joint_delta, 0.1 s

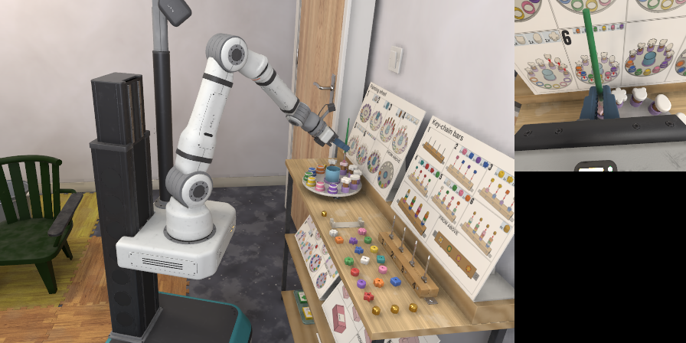R joints -48 13 118 -99 25 118, 545 393 140, 78 24 -57, 30 -95 0, 8. Torso joints 290. Base. Camera 473 -1038 655, -16 90 -41, 98 18 2

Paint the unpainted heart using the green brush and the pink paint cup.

R495495507503501503492 B500500500
